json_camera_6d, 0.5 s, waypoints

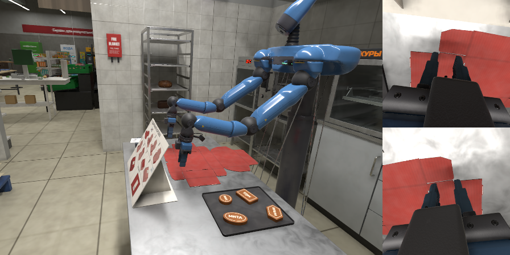R -145 52 1489, -11 98 17, -24 -20 95, 30. L -47 174 1116, -17 92 36, -23 -40 89, 30. Base. Camera 1398, 4 -95 -30
{"right": {"position": [-0.145, 0.052, 1.489], "rotation": [-0.965, -0.068, -0.255, -0.238, -0.196, 0.951], "gripper": 0.030}, "left": {"position": [-0.047, 0.174, 1.116], "rotation": [-0.959, -0.064, -0.278, -0.231, -0.395, 0.889], "gripper": 0.030}, "base": [0.000, 0.000, 0.000]}

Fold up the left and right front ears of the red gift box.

{"right": {"position": [-0.146, 0.092, 1.502], "rotation": [-0.965, -0.067, -0.255, -0.237, -0.196, 0.951], "gripper": 0.030}, "left": {"position": [-0.049, 0.214, 1.129], "rotation": [-0.958, -0.064, -0.278, -0.231, -0.396, 0.889], "gripper": 0.030}, "base": [0.000, 0.000, 0.000]}
